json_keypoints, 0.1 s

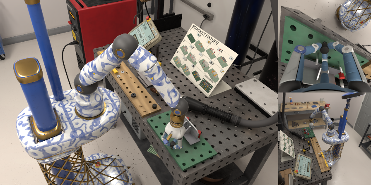R 333 -352 53, 0 1 -100, 2 100 1, 18, tips 0 -17 145, 15 9 146, -14 9 146. Base. Camera -161 -922 1031, 36 66 -66, 88 -47 0
{"arm": {"points": [333.6, -353.1, 172.7, 332.6, -370.6, 52.5, 333.5, -332.6, 53.0], "thumb": [0.0, -17.0, 145.3], "index": [14.9, 8.7, 146.0], "middle": [-14.4, 8.6, 146.2]}, "base": [0.0, 0.0, 0.000]}

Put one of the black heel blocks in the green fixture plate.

{"arm": {"points": [333.6, -353.2, 171.4, 332.7, -369.2, 51.2, 333.5, -334.4, 51.7], "thumb": [0.0, 6.7, 131.2], "index": [-16.6, -10.0, 121.3], "middle": [18.4, -8.8, 121.2]}}
